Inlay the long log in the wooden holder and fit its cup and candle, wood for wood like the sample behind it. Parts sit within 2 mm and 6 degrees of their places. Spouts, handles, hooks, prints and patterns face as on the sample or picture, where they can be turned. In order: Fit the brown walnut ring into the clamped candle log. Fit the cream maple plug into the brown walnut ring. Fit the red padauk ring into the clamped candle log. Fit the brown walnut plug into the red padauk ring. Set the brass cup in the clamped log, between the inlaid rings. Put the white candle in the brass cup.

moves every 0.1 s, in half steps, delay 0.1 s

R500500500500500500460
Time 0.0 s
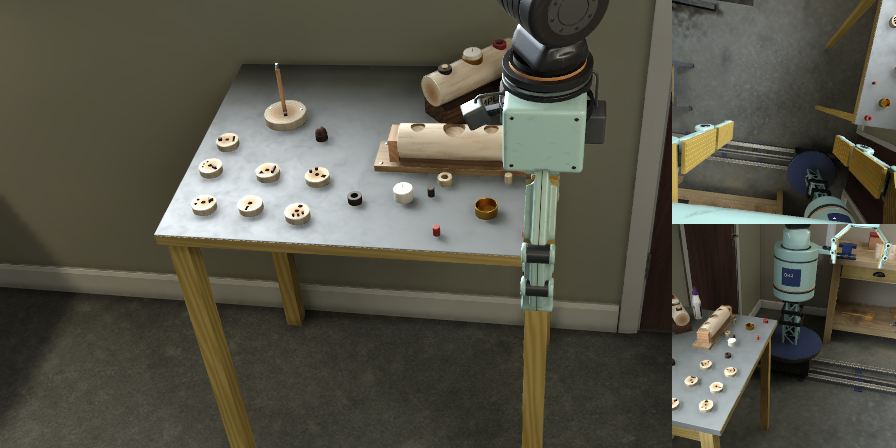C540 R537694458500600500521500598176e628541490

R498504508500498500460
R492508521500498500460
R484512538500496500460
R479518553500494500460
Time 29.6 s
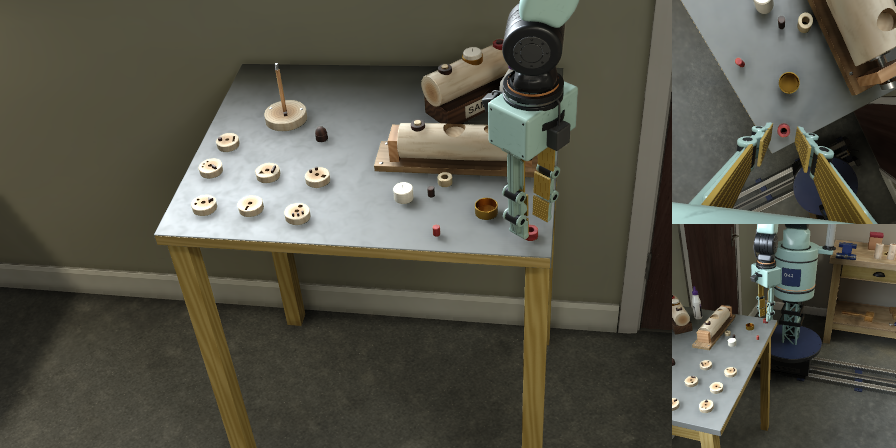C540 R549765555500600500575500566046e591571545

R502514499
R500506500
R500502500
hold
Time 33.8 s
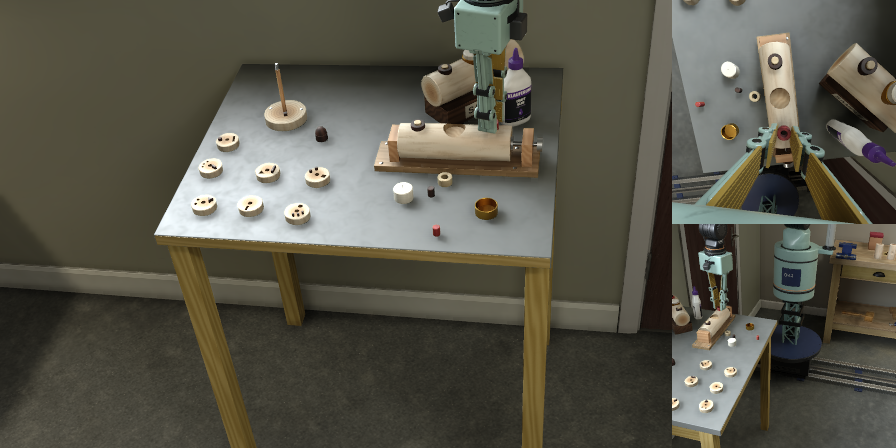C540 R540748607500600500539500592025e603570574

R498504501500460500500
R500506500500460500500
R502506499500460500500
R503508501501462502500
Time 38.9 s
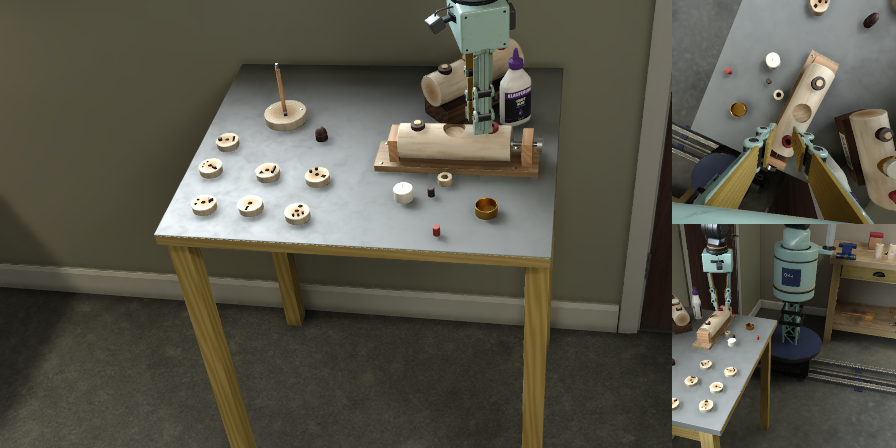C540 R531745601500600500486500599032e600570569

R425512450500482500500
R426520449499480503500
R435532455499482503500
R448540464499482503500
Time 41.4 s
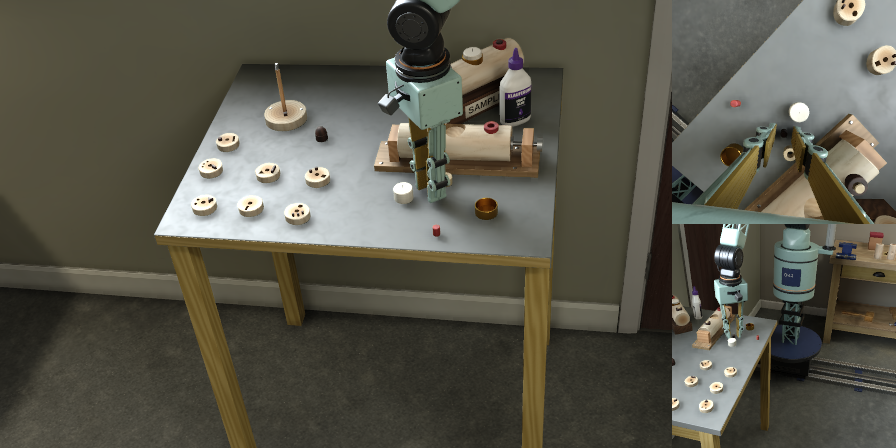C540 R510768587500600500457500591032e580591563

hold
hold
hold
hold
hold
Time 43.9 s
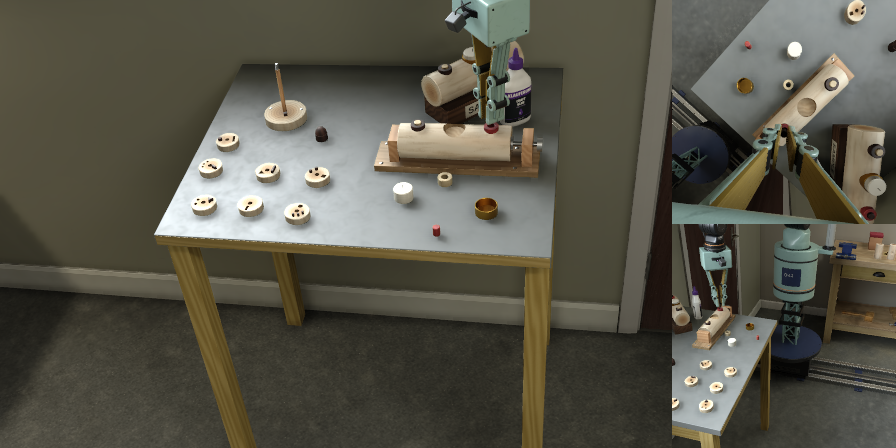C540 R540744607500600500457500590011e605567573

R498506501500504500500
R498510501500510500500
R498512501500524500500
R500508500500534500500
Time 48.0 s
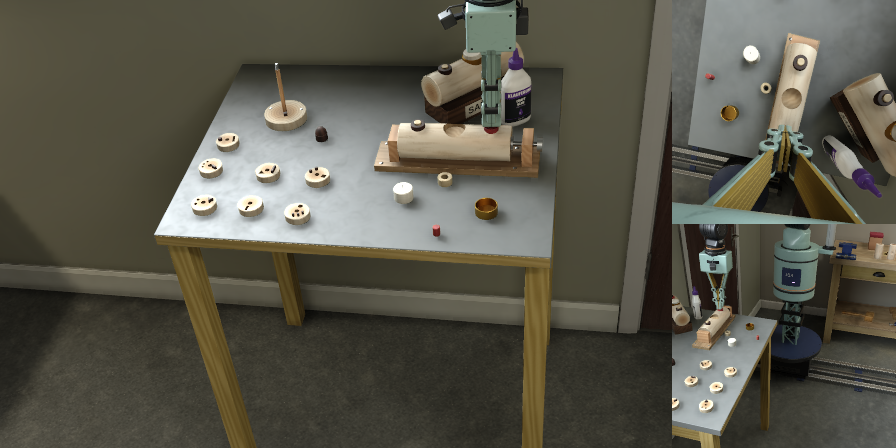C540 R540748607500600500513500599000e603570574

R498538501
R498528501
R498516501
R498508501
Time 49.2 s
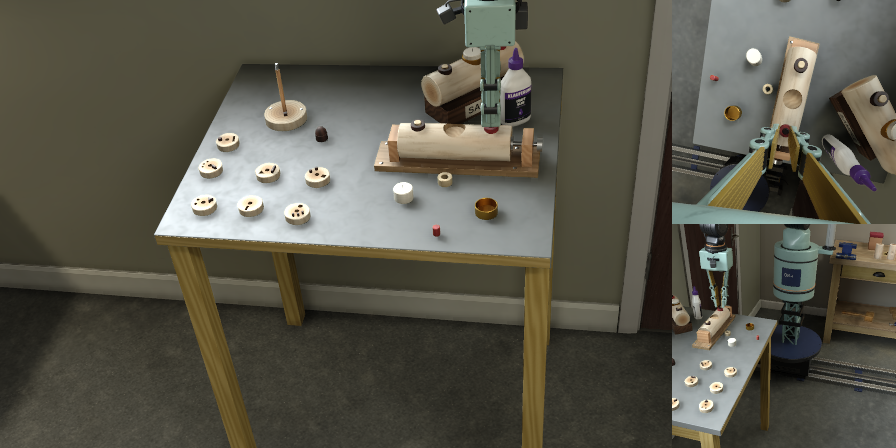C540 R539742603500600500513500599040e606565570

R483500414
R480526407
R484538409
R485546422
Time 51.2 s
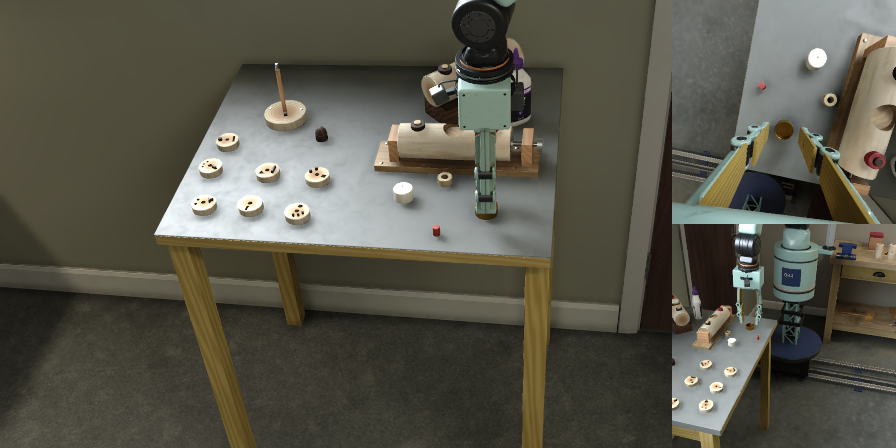C540 R533763572500600500513500599059e589576555

R498522501
R500514500
R500508500
hold
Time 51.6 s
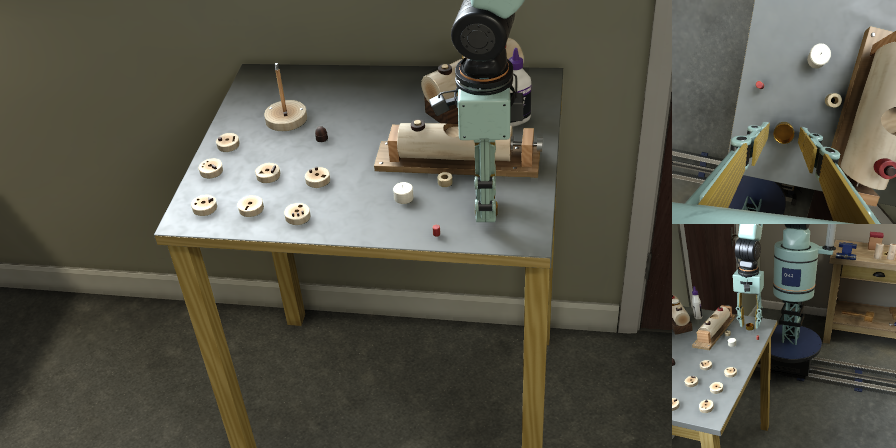C540 R533767572500600500513500599059e587579555

hold
R500500500500500500475
hold
hold
hold
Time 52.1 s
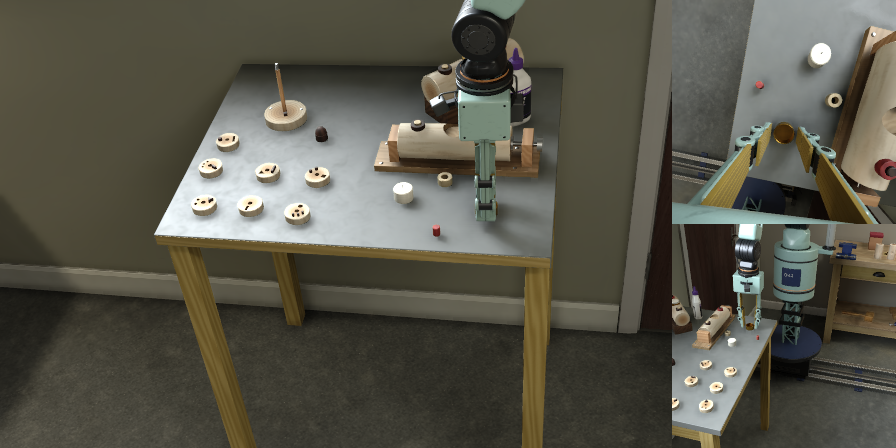C540 R533767572500600500513500599039e587579555

hold
hold
R501498502500500500492
R500488504
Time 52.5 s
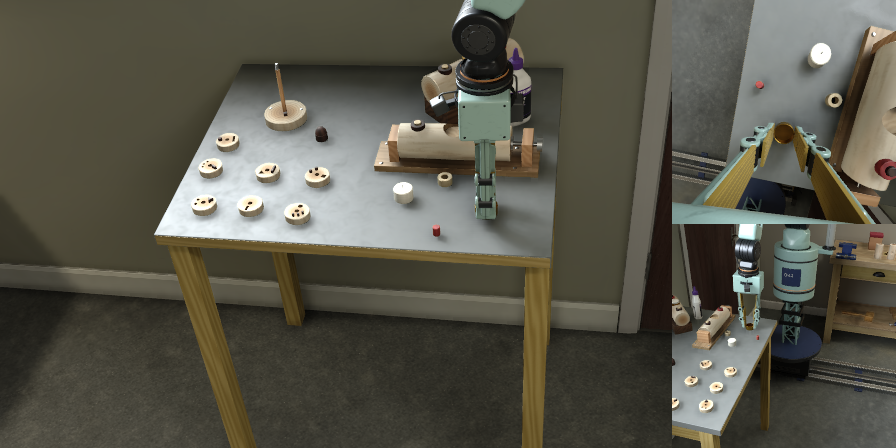C540 R533767572500600500513500599038e587579555

R498472508500500500504
R495456522
R489446540
R484440559
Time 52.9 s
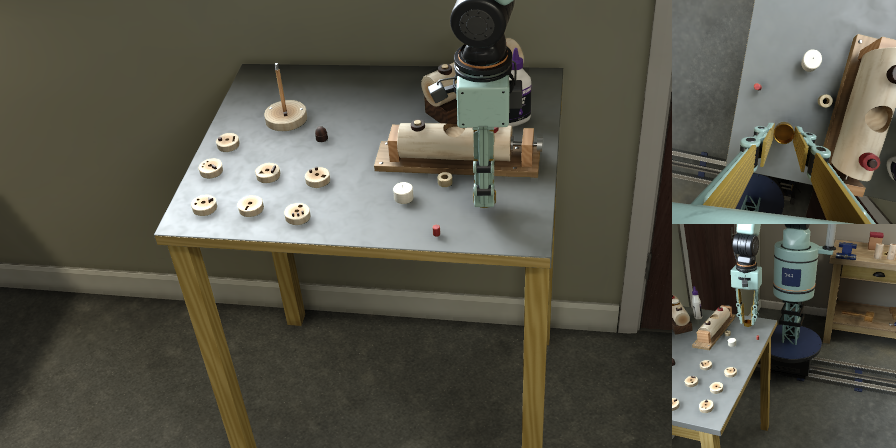C540 R532759577499600500512500599038e592574557

R480438575
R478440586
R478448591502500499500
R479462588
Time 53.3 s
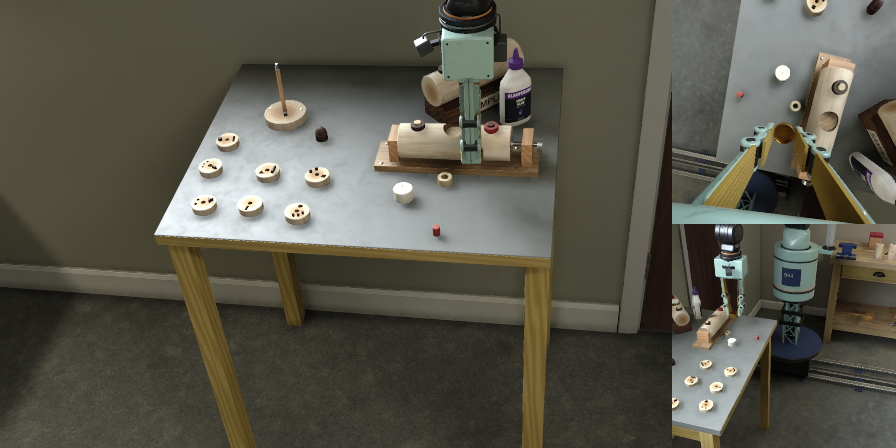C540 R528746594500600499513501599038e598571565

R479474581
R482486567
R486496553
R490508537
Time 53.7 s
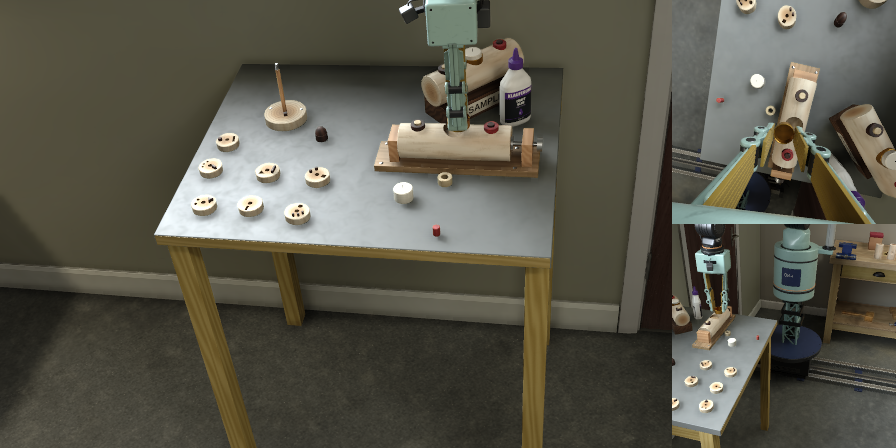C540 R524742608501600499513501599038e598574572

R495516522
R496514509
R499506503
hold
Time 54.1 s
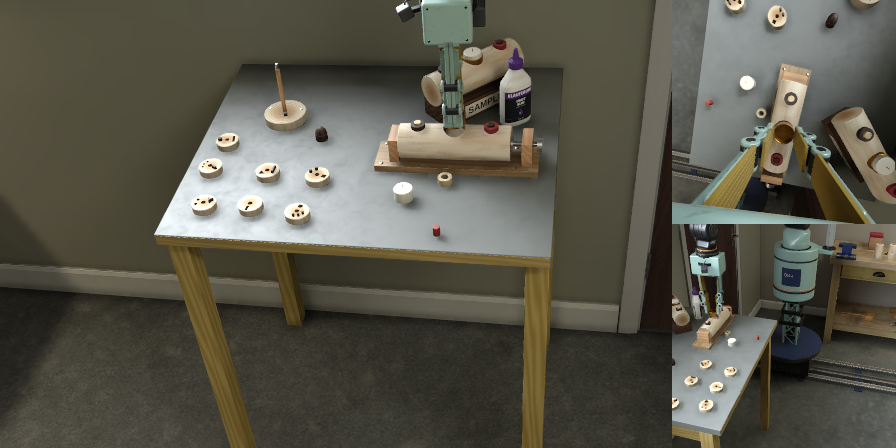C540 R523745611500600500513500599038e597576574

hold
R499500498
hold
hold
hold
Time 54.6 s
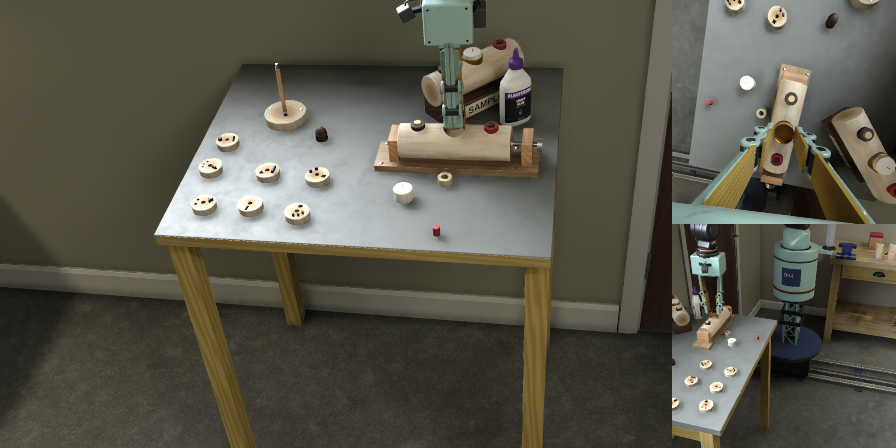C540 R523745611500600500513500599038e597576574

R500506500
R500512500
R500514500
R500514500
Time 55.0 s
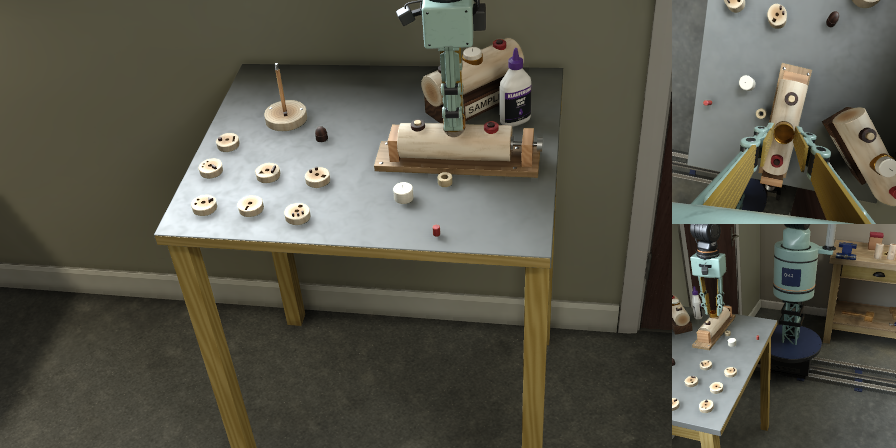C540 R523747611500600500513500599038e596577574

R500514500
R500516500
R500512500
R500510500
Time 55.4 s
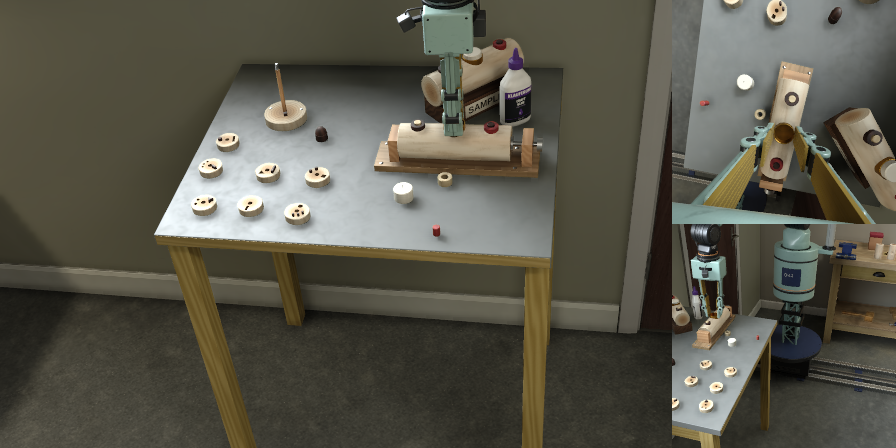C540 R523750611500600500513500599038e595579575

hold
hold
R500500500
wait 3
R500500500500500500516
hold
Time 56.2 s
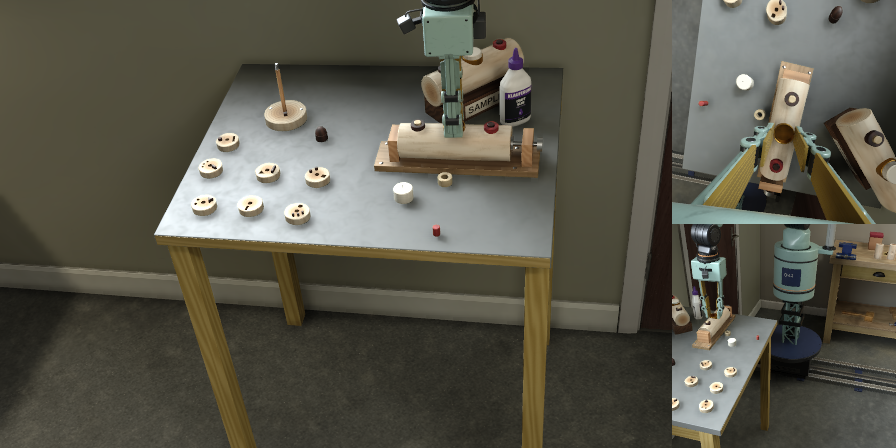C540 R523750611500600500513500599038e595579575

hold
hold
hold
hold
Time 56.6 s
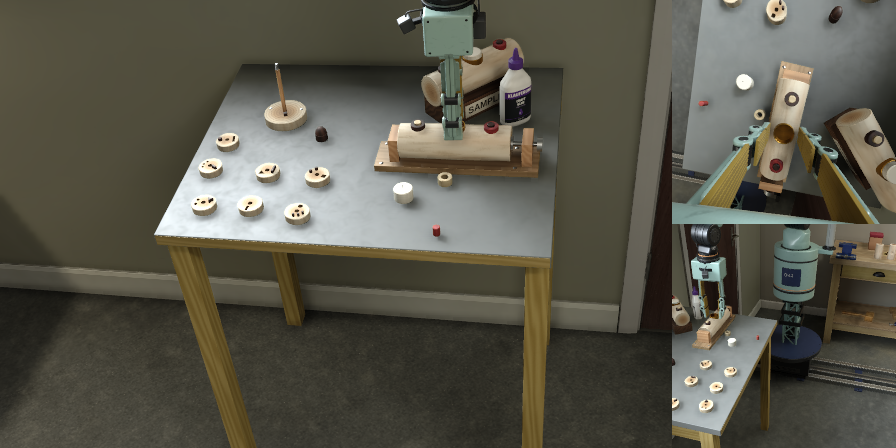C540 R523750611500600500513500599055e595579575

R500496500
R499486498
R494474494
R483460484
R468460470
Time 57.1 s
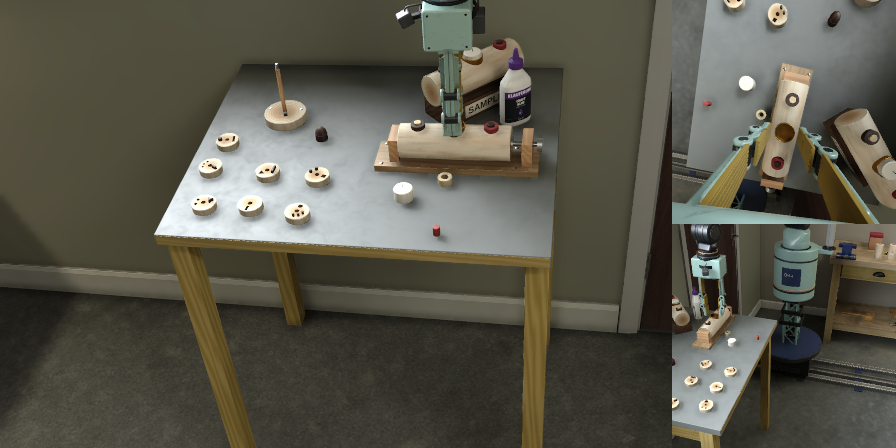C540 R522745610500600500513500599055e596577573

R447476452
R436500441
R431522437
R436534441
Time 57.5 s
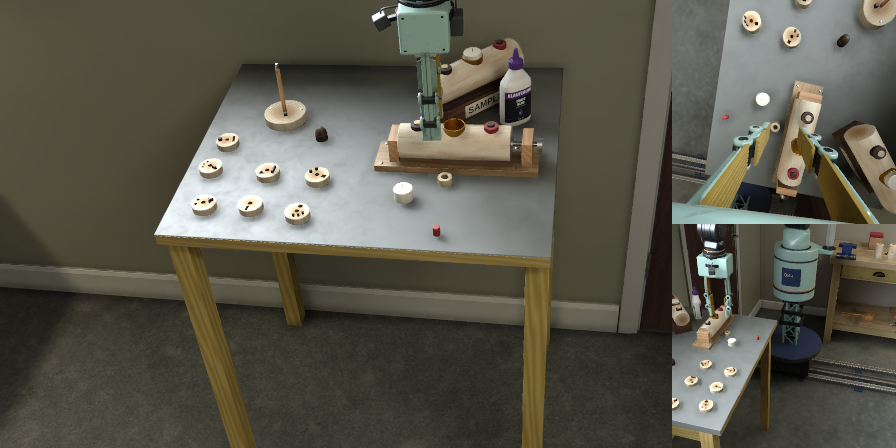C540 R510743598501600500513500599055e590580565

R444542450
R453544458
R465540470
R476536477
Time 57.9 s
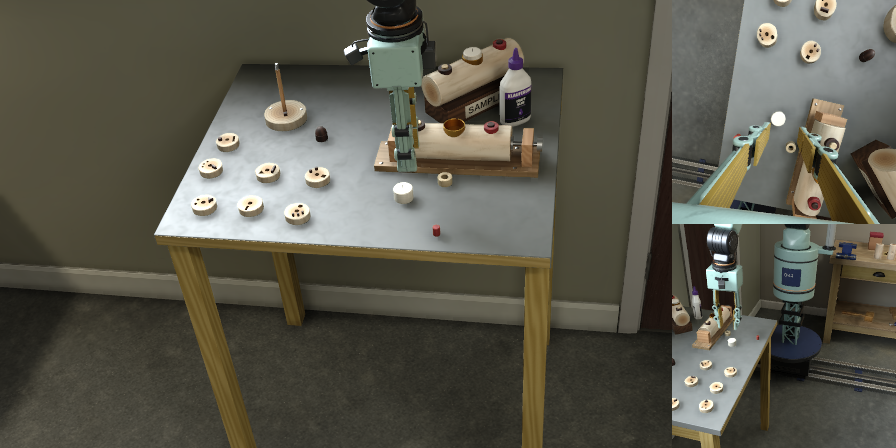C540 R500752589502600500513499599055e582589561

R485528488
R494520494
R499514498
hold
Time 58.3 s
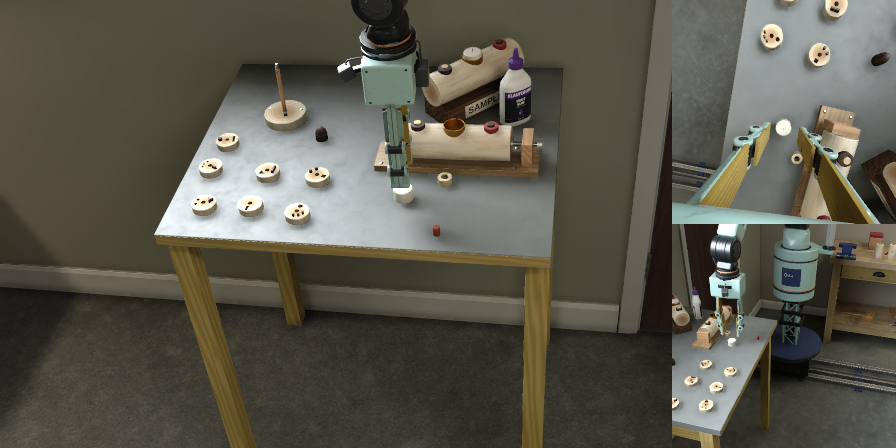C540 R498757587501600500513500599055e579592560

hold
hold
R500508500
R498518501
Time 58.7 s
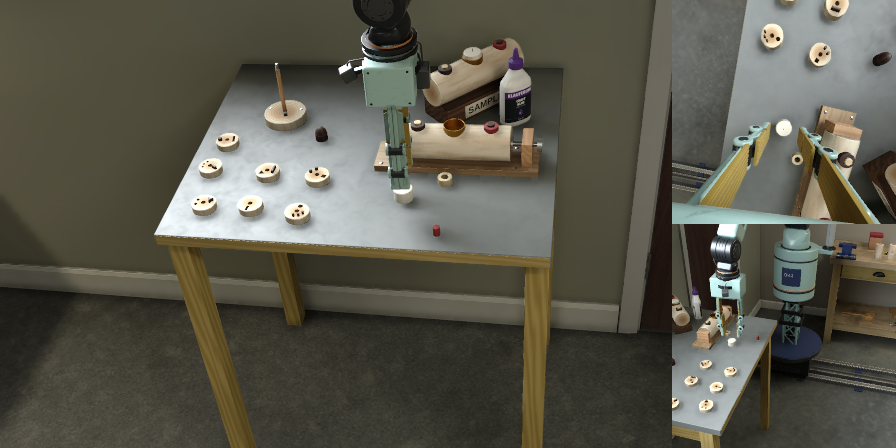C540 R498757587500600500513500599055e579592560

R498528501
R500530500
R500526500
R500522500
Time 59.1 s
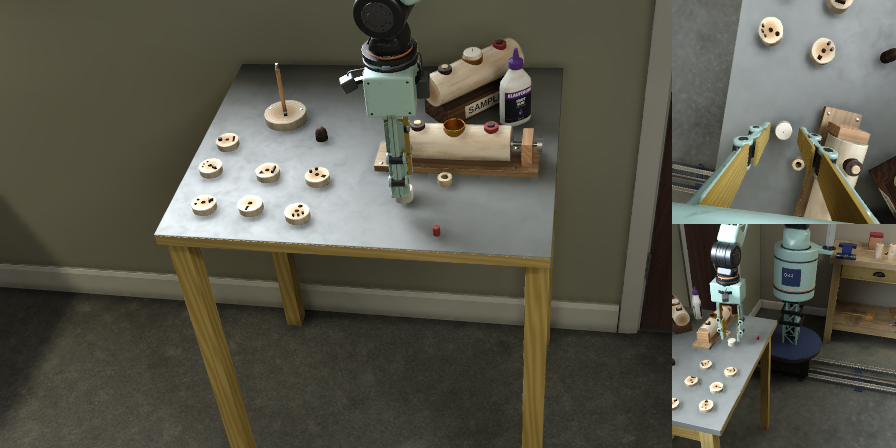C540 R497763587500600500513500599055e577595561

R500514500
hold
R500500500
R500500500
hold
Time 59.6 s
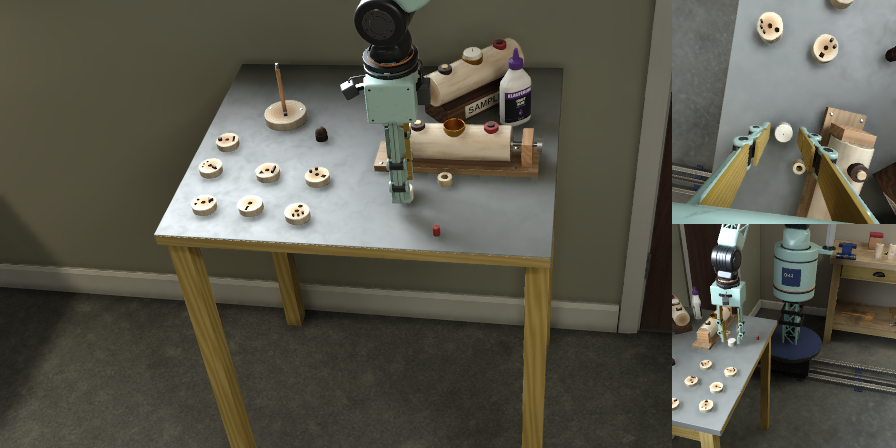C540 R497765587500600500513500599055e576597561

hold
R500500500500500500475
hold
hold
hold
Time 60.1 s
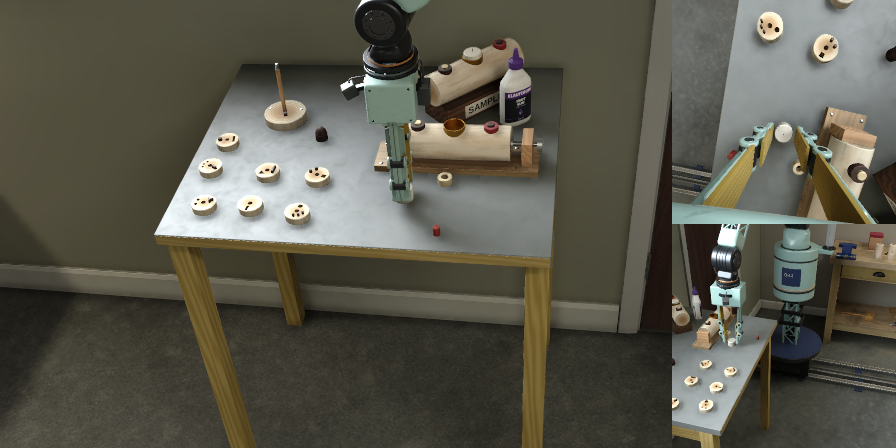C540 R497765587500600500513500599034e576597561

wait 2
R500498500500500500494
R501486502
R505470504
R513452511
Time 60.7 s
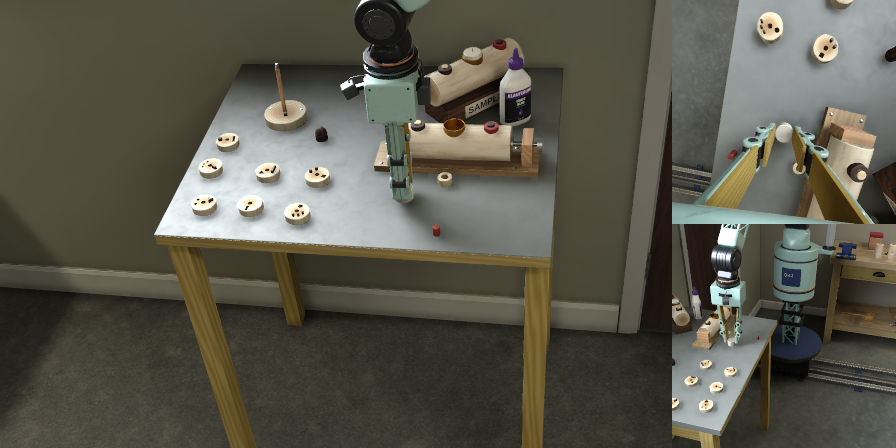C540 R498763588500600500513500599033e578595561

R521442520
R534430533
R548428543
R557432552
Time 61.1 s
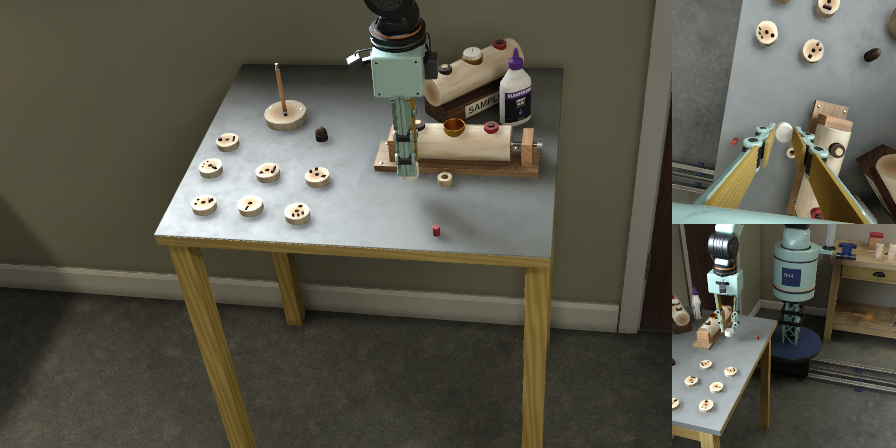C540 R503751593499600500513500599033e586583563

R563440557
R562454556
R558468553
R549490545
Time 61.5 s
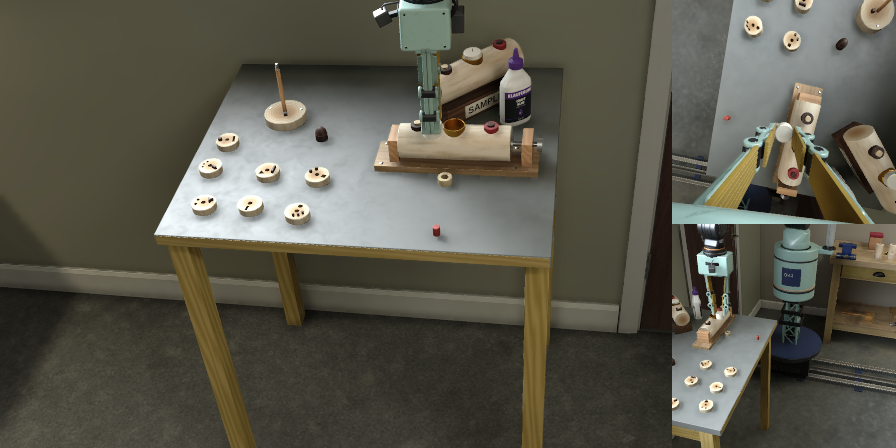C540 R516739604498600500513500599033e597574569

R539506537
R525516522
R513518511
R504514502
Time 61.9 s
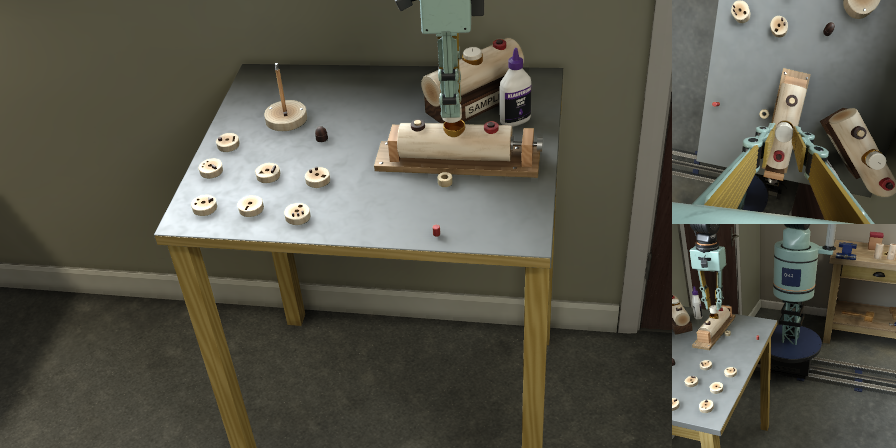C540 R523740611500600499513501599033e599574573

R501508502
hold
hold
hold
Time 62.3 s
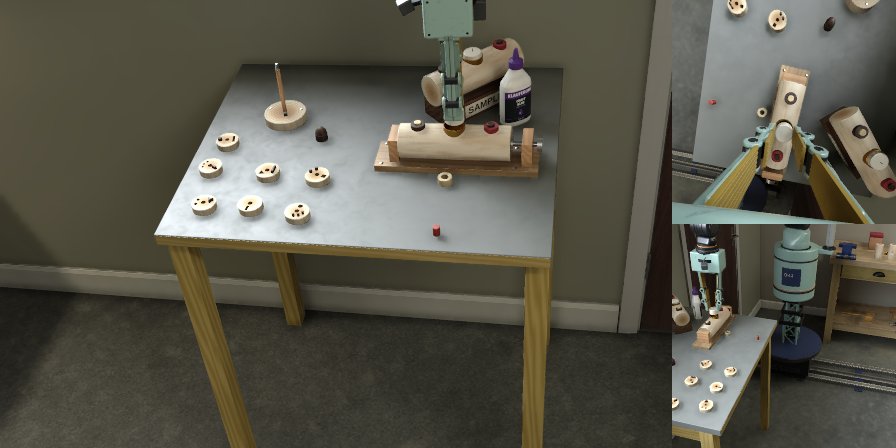C540 R524742611500600500513500599033e598574573

R497506499
R497514499
R497518499
R500516500
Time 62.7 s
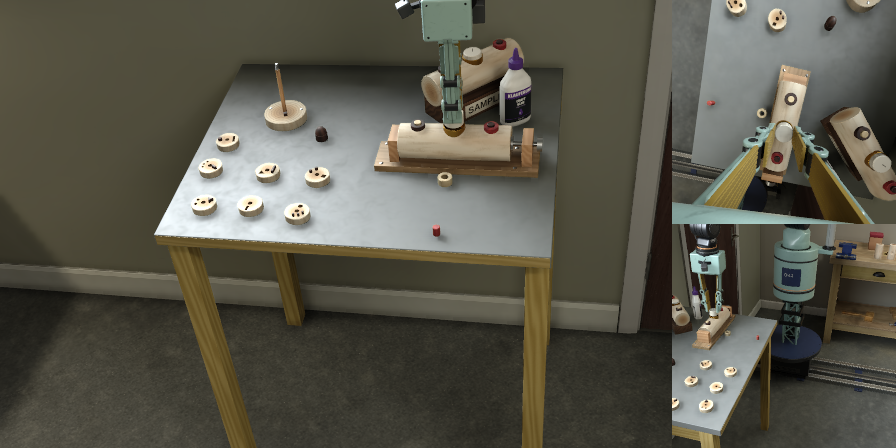C540 R523744611500600500513500599033e597576573

R500516500
R502518499
R500516500
R500510500
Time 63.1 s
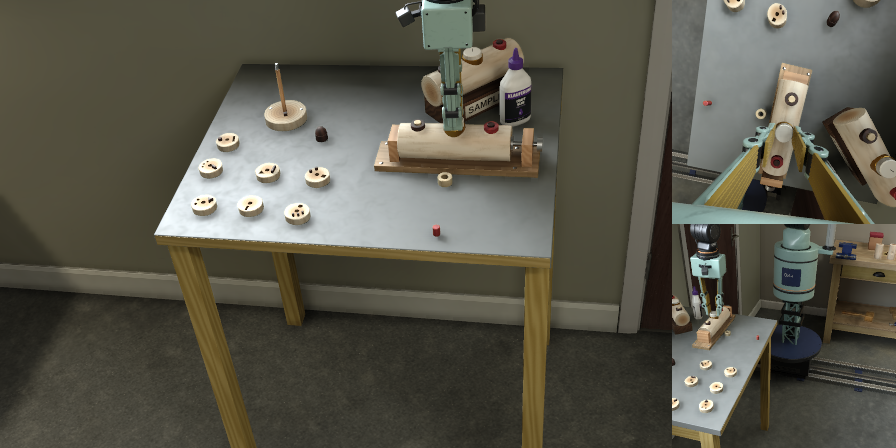C540 R523748611500600500513500599033e596578574

hold
R500504500
hold
hold
R500500500
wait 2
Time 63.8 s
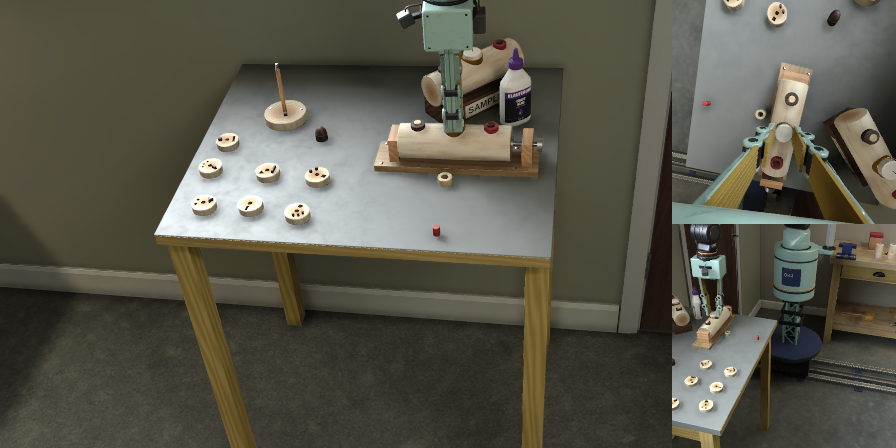C540 R523748611500600500513500599033e596578574

hold
R500500500500500500540
R500500500500500500540
R500500500500500500540
R500500500500500500540
R500500500500500500530
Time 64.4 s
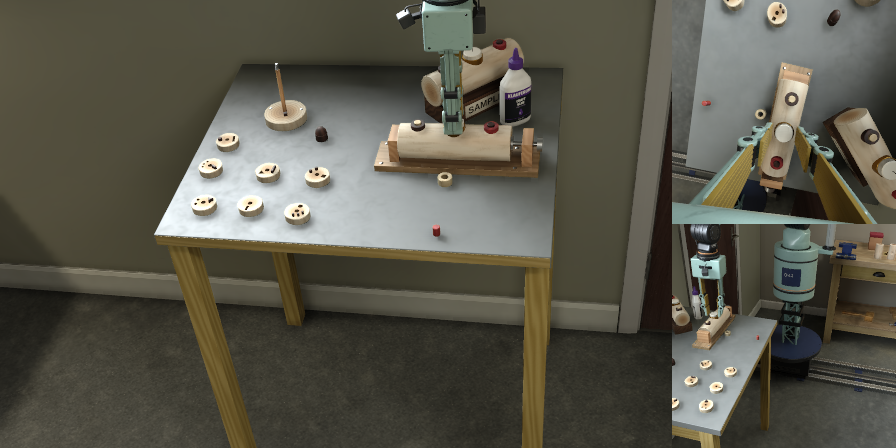C540 R523748611500600500513500599059e596578574

hold
hold
hold
R500496500
R500482500
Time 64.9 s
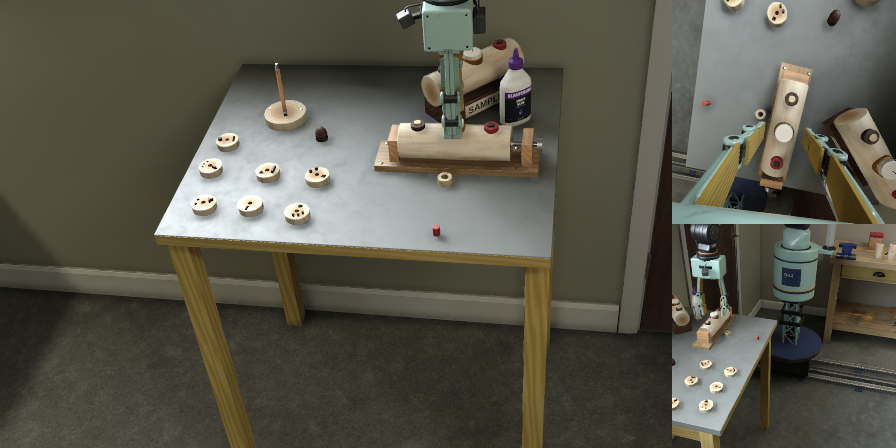C540 R523748611500600500513500599075e596578574

R499464498
R499444494
R497432483
R493424469
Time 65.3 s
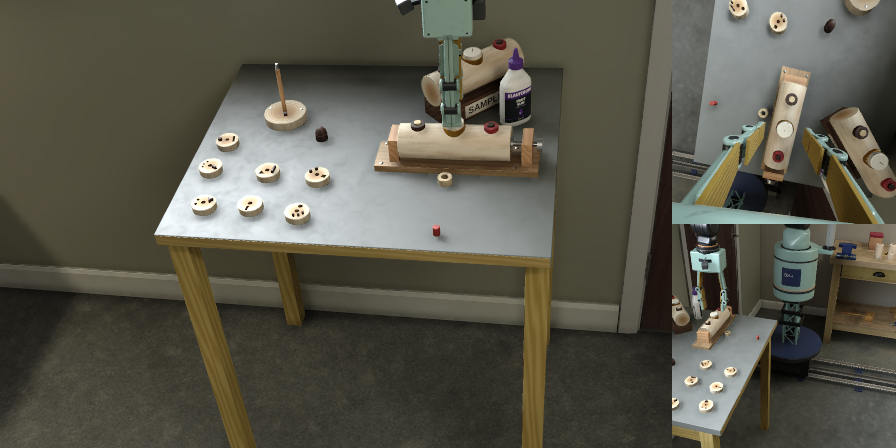C540 R523737609500600500513500599075e600571571

R490428457
R489442451
R490460450
R491478459
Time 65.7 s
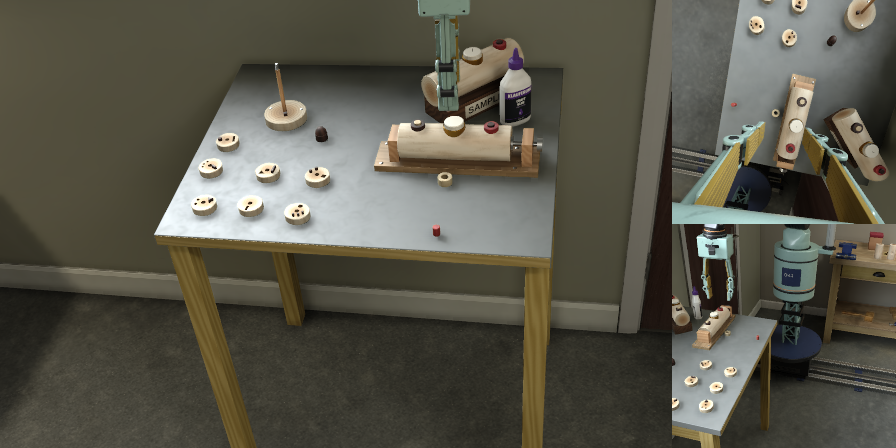C540 R521725600500600501513499599075e604564563

R494490475
R498498489
hold
R500500500
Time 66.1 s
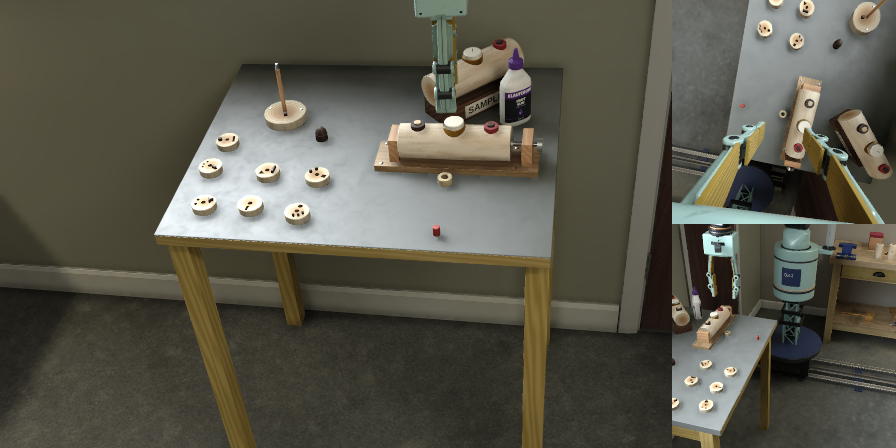C540 R520723596500600501513499599075e604563561

hold
hold
hold
hold
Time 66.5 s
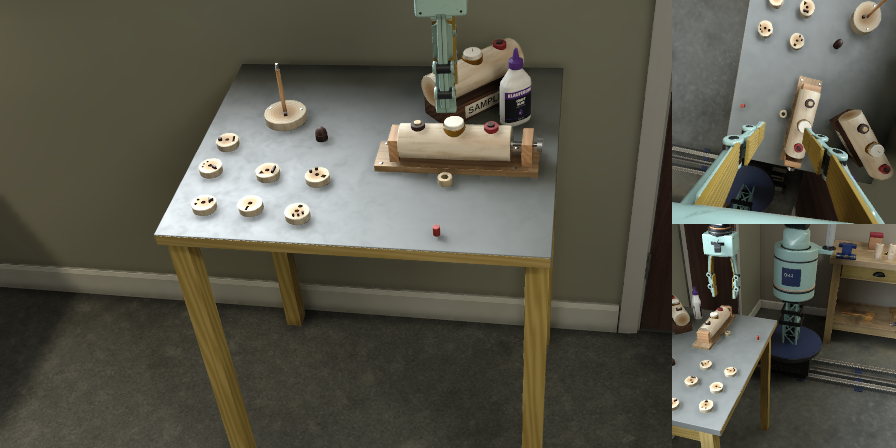C540 R520723596500600500513500599075e604563561

hold
hold
hold
hold
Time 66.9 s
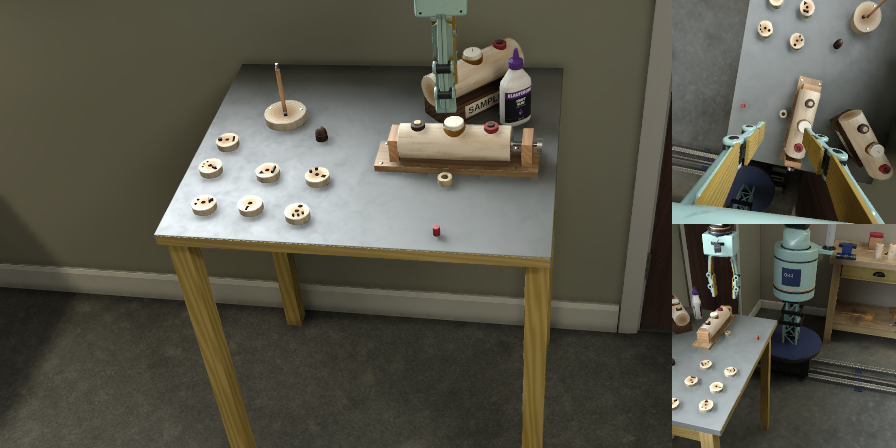C540 R520723596500600500513500599075e604563561

hold
hold
hold
hold
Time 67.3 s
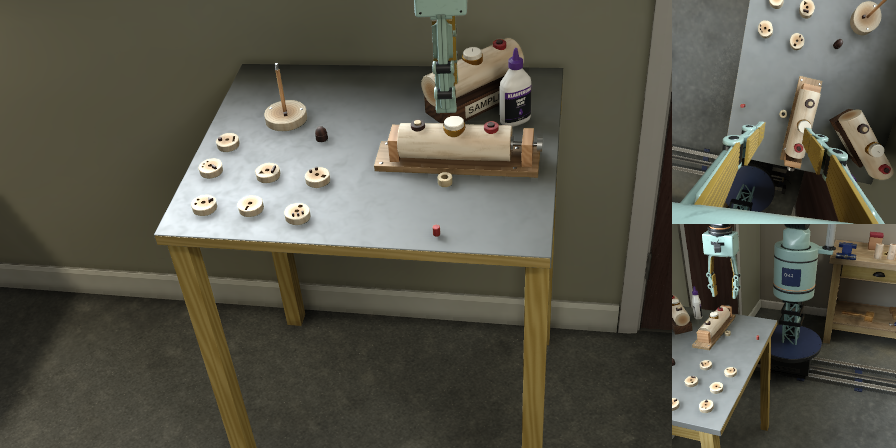C540 R520723596500600500513500599075e604563561

done
